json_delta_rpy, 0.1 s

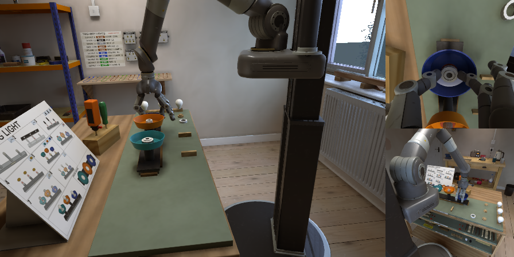R 562 22 113, 0 0 -100, -96 -29 0, 35, tips 0 -31 175, 30 96 176, 0 27 178, -30 98 175. Base. Camera 123 1091 476, 21 -91 -35, -98 -21 -3

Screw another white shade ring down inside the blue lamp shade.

{"arm": {"rotation": {"roll": 0.0, "pitch": 0.0, "yaw": -8.3}, "grip": 0.14, "index": {"index_x": 0.0, "index_y": -1.0, "index_z": 0.1}, "ring": {"ring_x": 0.0, "ring_y": -2.1, "ring_z": 0.8}}}
